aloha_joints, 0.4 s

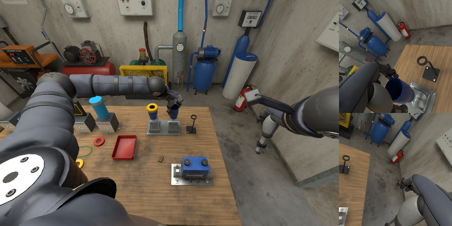R joints 110 40 -93 130 -108 88 -89, 445 -95 347, 0 0 -100, 100 0 0, 96, tips 15 -12 123, 21 106 124, 4 106 125, -13 107 122, -28 104 102. L joints 83 60 -94 109 55 -55 52, 563 251 189, 0 -1 -100, -99 15 0, 61, tips 15 -9 124, 24 -85 125, 7 -85 125, -10 -40 66, -22 -39 59. Torso joints 776. Base. Camera 121 38 668, 61 33 -72, 47 -88 0
[1.451, 1.054, -1.648, 1.906, 0.962, -0.961, 0.904, 0.64, 0.015, -0.009, 0.124, 0.024, -0.085, 0.125, 0.007, -0.085, 0.125, -0.010, -0.040, 0.066, -0.022, -0.039, 0.059, 1.927, 0.692, -1.623, 2.274, -1.893, 1.537, -1.549, 1.00, 0.015, -0.012, 0.123, 0.021, 0.106, 0.124, 0.004, 0.106, 0.125, -0.013, 0.107, 0.122, -0.028, 0.104, 0.102, 0.776, 0.000, 0.000, 0.000]

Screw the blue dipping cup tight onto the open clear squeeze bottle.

[1.408, 0.860, -1.589, 1.893, 0.782, -1.529, 1.686, 0.64, 0.015, -0.009, 0.124, 0.024, -0.085, 0.125, 0.007, -0.085, 0.125, -0.010, -0.040, 0.066, -0.021, -0.039, 0.059, 1.928, 0.693, -1.622, 2.274, -1.892, 1.537, -1.550, 1.00, 0.015, -0.012, 0.123, 0.021, 0.106, 0.124, 0.004, 0.106, 0.125, -0.013, 0.107, 0.122, -0.028, 0.104, 0.102, 0.775, 0.000, 0.000, 0.000]
